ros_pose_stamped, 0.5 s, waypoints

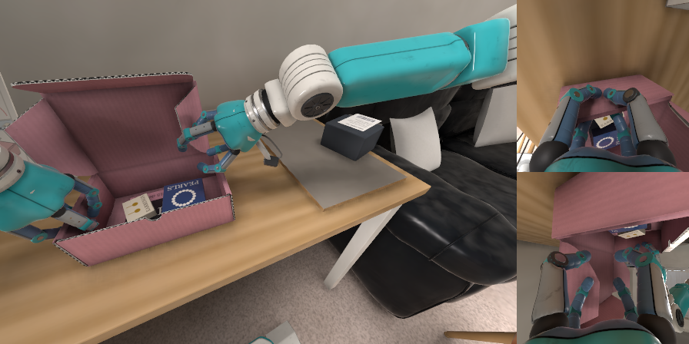R 450 -61 863, 47 70 -54, -38 72 58, 50, tips 0 -31 123, 31 0 123, 0 32 123, -29 0 122. L 435 147 793, 27 -6 -96, 76 63 17, 10, tips 0 10 122, 11 0 122, 0 -13 122, -12 0 123. Base. Head -26 39. Camera 154 -38 1035, 69 -34 -63, -44 -90 0
right_pose: {position: {x: 0.4504, y: -0.0608, z: 0.8627}, orientation: {x: -0.090, y: 0.873, z: 0.366, w: 0.308}}
right_gripper: {position: 0.0496}
right_thumb: {thumb_x: 0.0000, thumb_y: -0.0312, thumb_z: 0.1229}
right_index: {index_x: 0.0310, index_y: 0.0000, index_z: 0.1230}
right_middle: {middle_x: 0.0000, middle_y: 0.0317, middle_z: 0.1231}
right_ring: {ring_x: -0.0294, ring_y: 0.0000, ring_z: 0.1223}
left_pose: {position: {x: 0.4352, y: 0.1472, z: 0.7933}, orientation: {x: 0.430, y: 0.892, z: 0.031, w: 0.139}}
left_gripper: {position: 0.0098}
left_thumb: {thumb_x: 0.0000, thumb_y: 0.0105, thumb_z: 0.1224}
left_index: {index_x: 0.0114, index_y: 0.0000, index_z: 0.1223}
left_middle: {middle_x: 0.0000, middle_y: -0.0127, middle_z: 0.1224}
left_ring: {ring_x: -0.0123, ring_y: 0.0000, ring_z: 0.1228}
base: {forward: 0.0000, left: 0.0000, turn_left: 0.000}
head: {pan: -0.458, tilt: 0.687}

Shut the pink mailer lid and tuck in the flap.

right_pose: {position: {x: 0.4331, y: -0.1127, z: 0.8563}, orientation: {x: -0.171, y: 0.857, z: 0.402, w: 0.274}}
right_thumb: {thumb_x: 0.0000, thumb_y: -0.0311, thumb_z: 0.1228}
right_index: {index_x: 0.0312, index_y: 0.0000, index_z: 0.1231}
right_middle: {middle_x: 0.0000, middle_y: 0.0321, middle_z: 0.1229}
right_ring: {ring_x: -0.0331, ring_y: 0.0000, ring_z: 0.1234}
left_pose: {position: {x: 0.4348, y: 0.1465, z: 0.7939}, orientation: {x: 0.432, y: 0.890, z: 0.031, w: 0.139}}
left_gripper: {position: 0.0000}
left_thumb: {thumb_x: 0.0000, thumb_y: -0.0147, thumb_z: 0.1042}
left_index: {index_x: -0.0236, index_y: 0.0000, index_z: 0.0903}
left_middle: {middle_x: 0.0000, middle_y: 0.0221, middle_z: 0.0935}
left_ring: {ring_x: 0.0236, ring_y: 0.0000, ring_z: 0.0915}
base: {forward: 0.0001, left: 0.0000, turn_left: 0.000}
head: {pan: -0.456, tilt: 0.687}
